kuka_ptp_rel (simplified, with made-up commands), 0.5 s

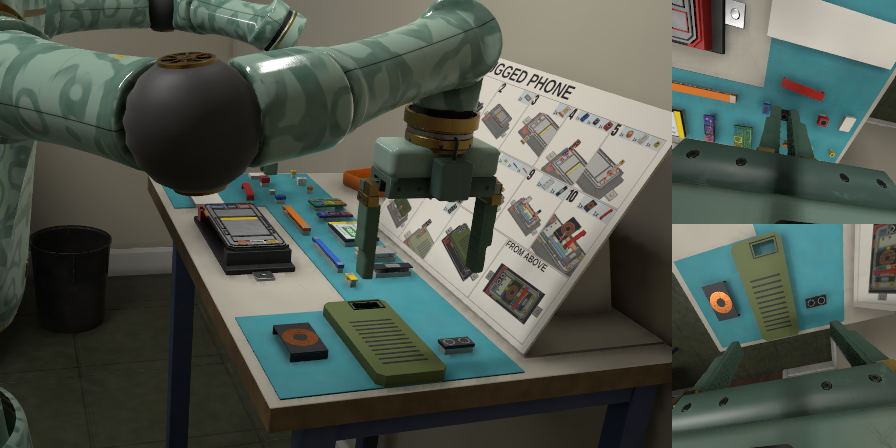R joints 112 66 -87 98 -128 121 -99, 529 -386 110, 1 0 -100, 100 1 1, 110. L joints 108 36 -92 105 126 -108 105, 522 144 55, 1 0 -100, -2 100 0, 10. Torso joints 183. Base. Camera 167 -1055 403, 35 88 -33, 94 -34 10

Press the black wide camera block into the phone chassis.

L: PTP_REL {A1 4.41, A2 -10.95, A3 -2.38, A4 5.65, A5 1.88, A6 3.53, A7 14.55}
L: GRIP(0.0)
